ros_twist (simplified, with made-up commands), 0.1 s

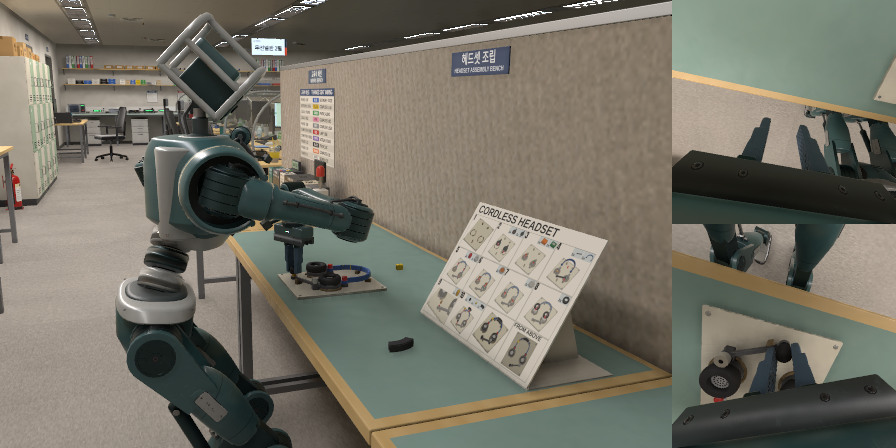R 278 116 49, 0 0 -100, -49 87 0, 21. L 202 449 182, 0 0 -100, -1 -100 0, 37. Base. Camera -121 -1472 517, 30 93 -21, 95 -31 0

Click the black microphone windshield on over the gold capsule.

right_twist: {linear: {x: 0.001, y: -0.005, z: -0.032}, angular: {x: 0.00, y: 0.00, z: 0.00}}
right_gripper: {position: 0.010}
left_twist: {linear: {x: 0.000, y: 0.000, z: 0.000}, angular: {x: 0.00, y: 0.00, z: 0.00}}
left_gripper: {position: 0.037}
cmd_vel: {linear: {x: 0.000, y: 0.000}, angular: {z: 0.00}}
